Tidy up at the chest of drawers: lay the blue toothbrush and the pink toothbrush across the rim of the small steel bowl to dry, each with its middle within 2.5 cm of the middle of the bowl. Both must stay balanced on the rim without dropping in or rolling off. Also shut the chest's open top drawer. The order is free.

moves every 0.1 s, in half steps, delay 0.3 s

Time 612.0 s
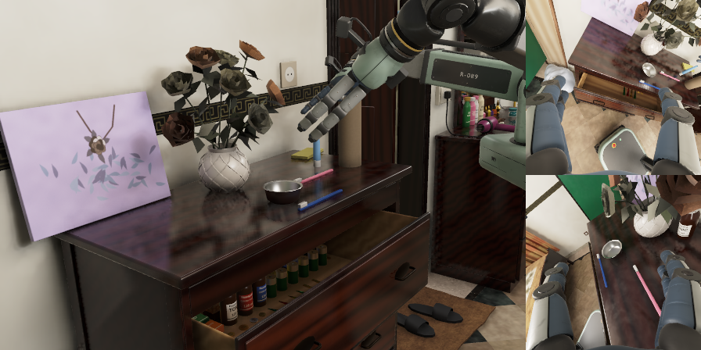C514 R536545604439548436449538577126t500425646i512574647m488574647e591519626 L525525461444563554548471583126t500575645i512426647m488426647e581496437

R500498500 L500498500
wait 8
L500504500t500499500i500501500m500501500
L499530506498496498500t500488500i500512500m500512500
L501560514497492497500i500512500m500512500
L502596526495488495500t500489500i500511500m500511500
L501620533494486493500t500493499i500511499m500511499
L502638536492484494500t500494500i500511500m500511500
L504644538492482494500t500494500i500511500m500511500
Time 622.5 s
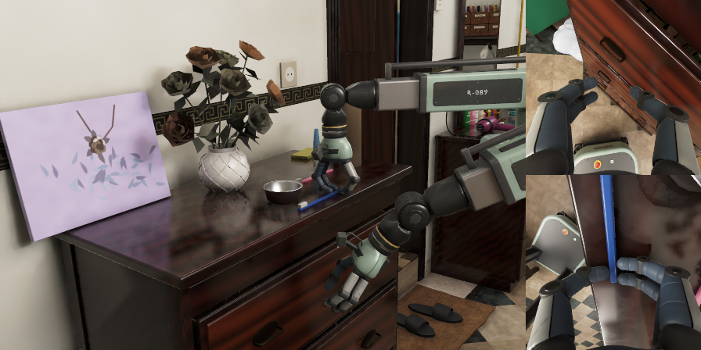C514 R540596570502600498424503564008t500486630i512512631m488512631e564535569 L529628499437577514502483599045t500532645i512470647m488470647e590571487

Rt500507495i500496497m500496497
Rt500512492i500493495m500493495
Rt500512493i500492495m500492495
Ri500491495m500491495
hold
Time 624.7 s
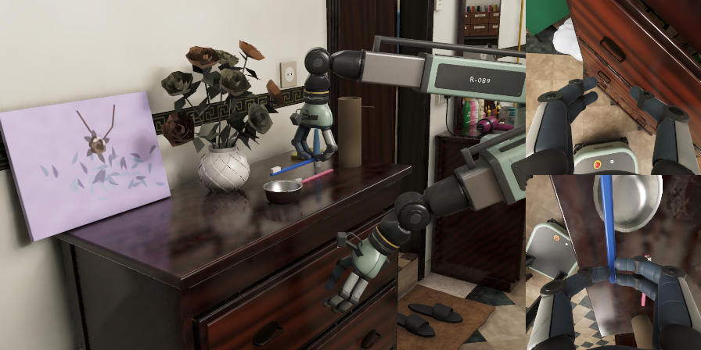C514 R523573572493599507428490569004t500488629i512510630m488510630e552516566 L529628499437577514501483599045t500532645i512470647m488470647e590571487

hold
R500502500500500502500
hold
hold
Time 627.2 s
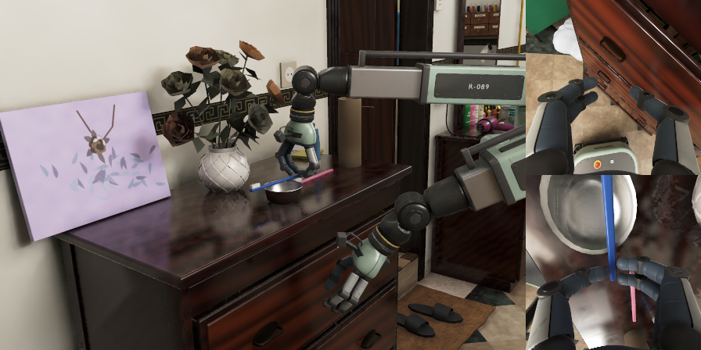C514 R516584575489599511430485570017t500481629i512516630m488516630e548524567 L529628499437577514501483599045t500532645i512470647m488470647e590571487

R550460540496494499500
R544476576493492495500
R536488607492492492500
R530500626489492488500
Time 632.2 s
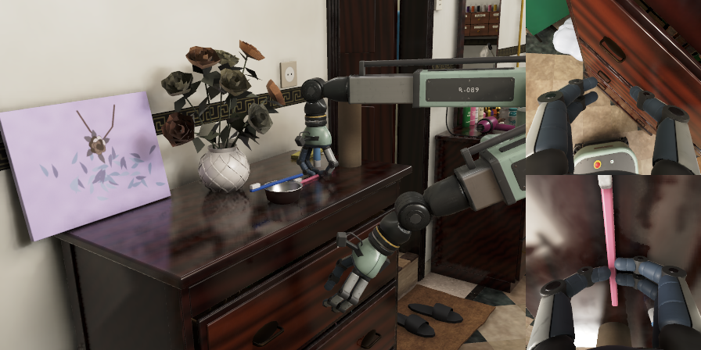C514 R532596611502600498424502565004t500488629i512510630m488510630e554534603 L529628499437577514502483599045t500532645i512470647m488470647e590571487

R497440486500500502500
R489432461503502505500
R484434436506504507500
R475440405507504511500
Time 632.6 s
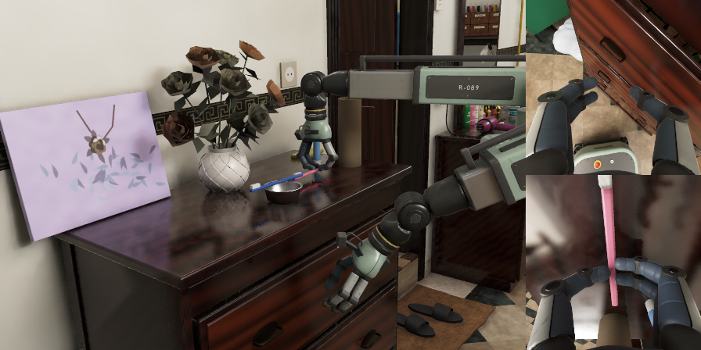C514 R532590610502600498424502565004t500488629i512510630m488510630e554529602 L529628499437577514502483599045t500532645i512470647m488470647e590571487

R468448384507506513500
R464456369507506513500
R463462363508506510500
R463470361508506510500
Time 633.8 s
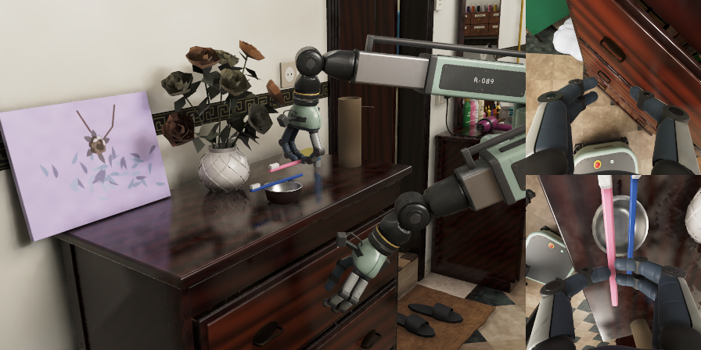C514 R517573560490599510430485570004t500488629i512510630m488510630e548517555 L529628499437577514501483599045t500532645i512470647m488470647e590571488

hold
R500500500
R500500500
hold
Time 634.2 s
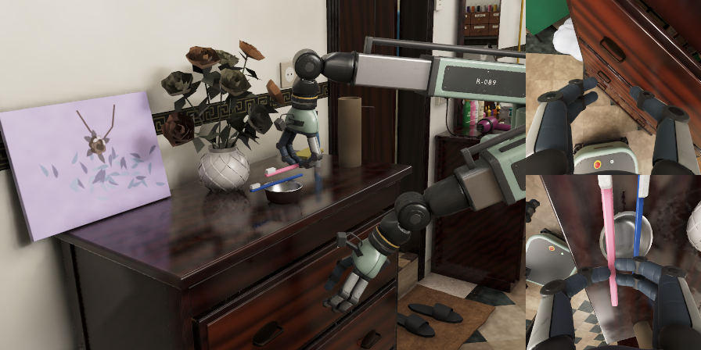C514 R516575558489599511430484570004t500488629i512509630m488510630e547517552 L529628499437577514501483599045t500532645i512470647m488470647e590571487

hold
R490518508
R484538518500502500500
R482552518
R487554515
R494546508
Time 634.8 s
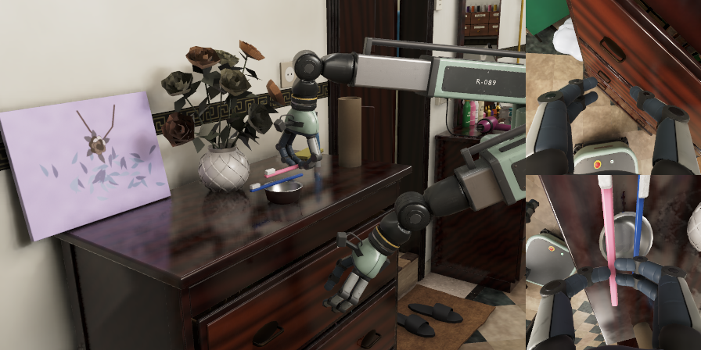C514 R515577559489599511431484570004t500488629i512509630m488510630e546519553 L529628499437577514502483599045t500532645i512470647m488470647e590571487

R498536502
R500522500
R500512500
hold
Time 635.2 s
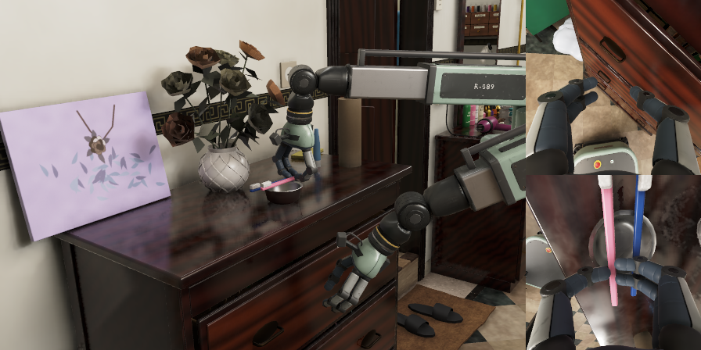C514 R513584560489599511431485571004t500488629i512509630m488510630e545525555 L529628499437577514502483599045t500532645i512470647m488470647e590571487

hold
hold
hold
R500498500t500505497i500495497m500495497
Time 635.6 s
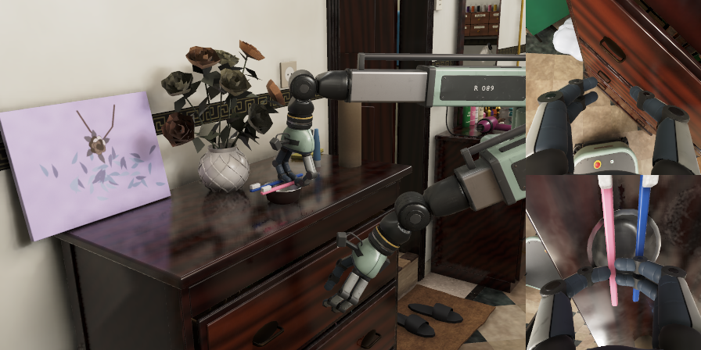C514 R513586560489599511431484571004t500488629i512510630m488510630e545527555 L529628499437577514502483599045t500532645i512470647m488470647e590571487

R500496500t500500501i500499500m500499500
R500492500t500498500i500502500m500502500
R500484500t500496500i500504500m500504500
R503468497
R506450492
R511438487i500502500m500502500
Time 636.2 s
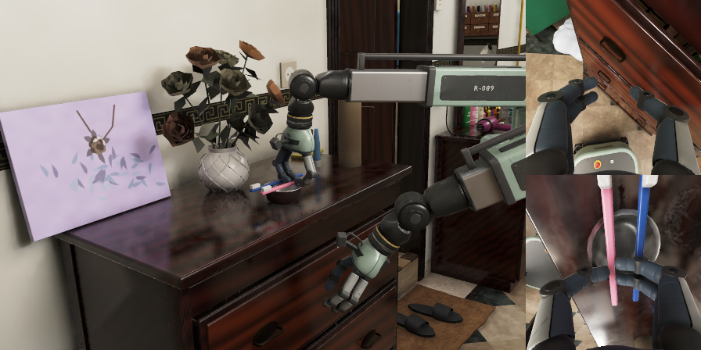C514 R513586560489599511431484571007t500486629i512511630m488511630e545526555 L529628499437577514502483599045t500532645i512470647m488470647e590571487

R516434482
R518444482
R517458484
Rt500500501m500501501
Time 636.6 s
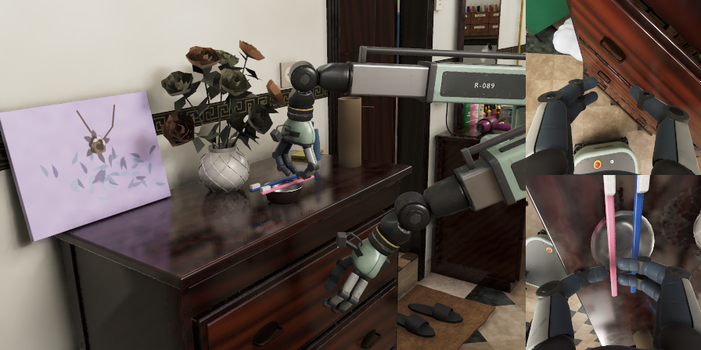C514 R514580560489599511431484571013t500484629i512513630m488514630e545522554 L529628499437577514502483599045t500532645i512470647m488470647e590571487

R505488495
hold
hold
hold
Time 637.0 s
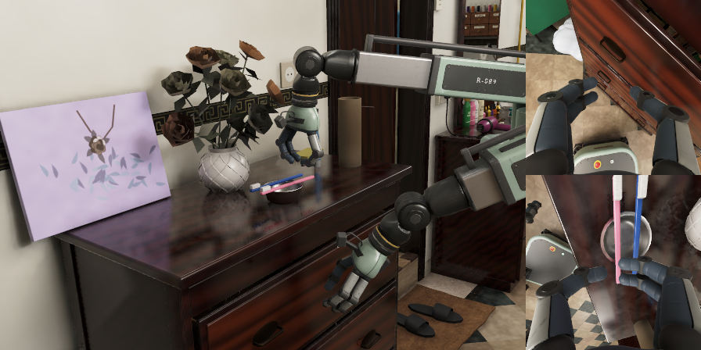C514 R516573557489599511431484571014t500483629i512514630m488514630e548516552 L529628499437577514502483599045t500532645i512470647m488470647e590571487

R502488483496500509500t500488501i500512500m500512499
R506480464492498518500t500482503i500524509m500524508
R509468441486496528500t500477511i500527515m500526514
R512462426483494535500t500478514i500520513m500519513
R512456417480492539500
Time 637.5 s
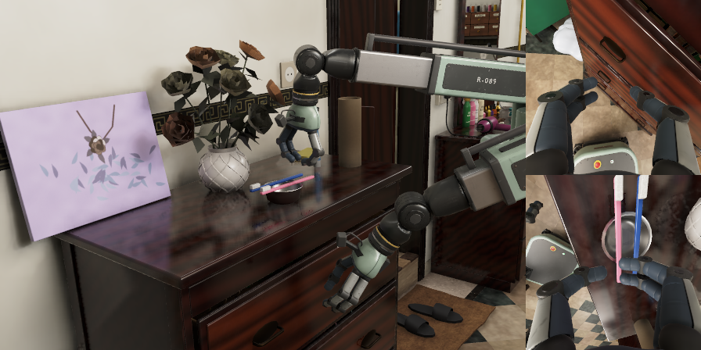C514 R517572557489599511431484571018t500482630i512516630m488517631e548515552 L529628499437577514502483599045t500532645i512470647m488470647e590571487

R511454413481492541500i500507503m500507503
R513454411479492544500m500505502
R511454411479494544500
R512458415479494542500t500499500
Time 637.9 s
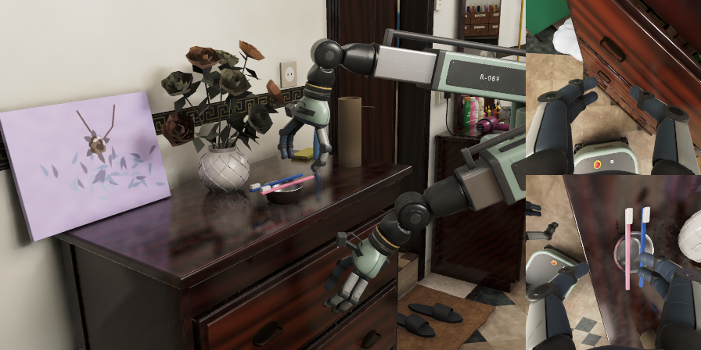C514 R518566545470595502433478570073t500454644i512544645m488544645e562512546 L529628499437577514501483599045t500532645i512470647m488470647e590571487

R511460420480494537500
R509466432485494532500
R509472447487496525500t500499500
R505482466491496516500
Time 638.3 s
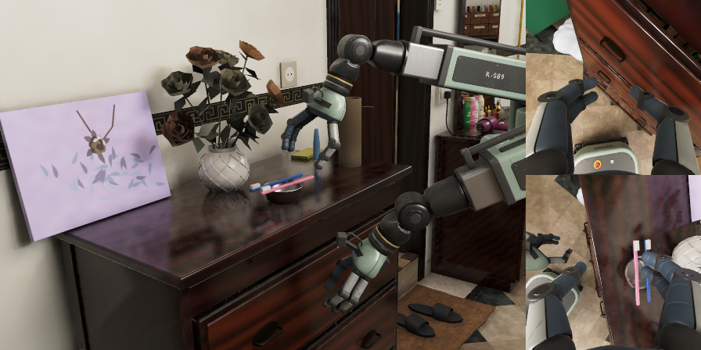C514 R519559531449586490436470571079t500452645i512548646m488548647e575513541 L529628499437577514501483599045t500532645i512470647m488470647e590571487

hold
hold
hold
hold
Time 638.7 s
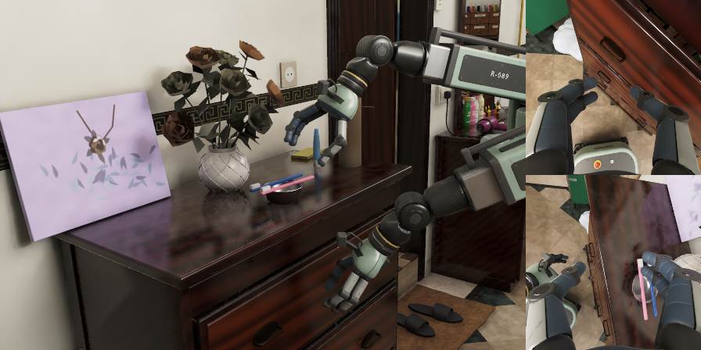C514 R520555523439577484439466572080t500451646i512548646m488548647e581513539 L529628499437577514502483599045t500532645i512470647m488470647e590571487

R500498500
hold
hold
hold
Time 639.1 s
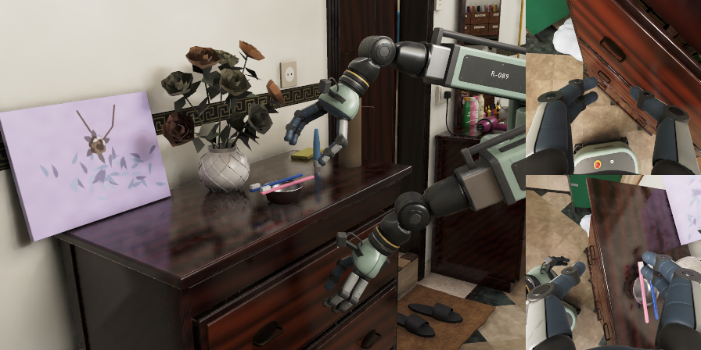C514 R520555522438577483438467571080t500451646i512548646m488548647e581513539 L529628499437577514502483599045t500532645i512470647m488470647e590571487

hold
hold
hold
hold
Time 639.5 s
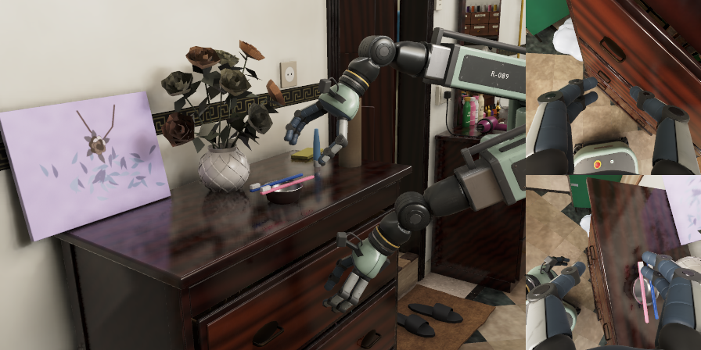C514 R520555522438577483438467571080t500451646i512548646m488548647e581513539 L529628499437577514502483599045t500532645i512470647m488470647e590571487

hold
hold
hold
hold
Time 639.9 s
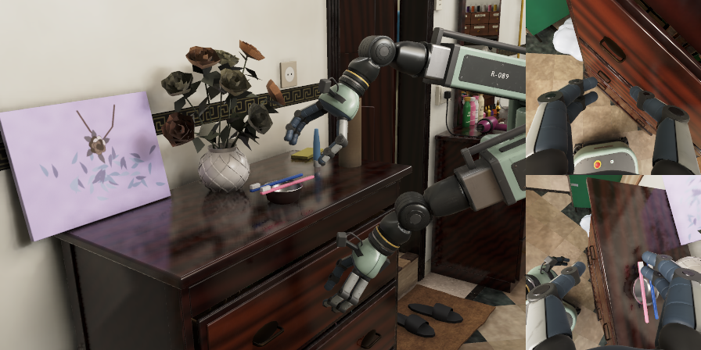C514 R520555522438577483438467571080t500451646i512548646m488548647e581513539 L529628499437577514502483599045t500532645i512470647m488470647e590571487

done
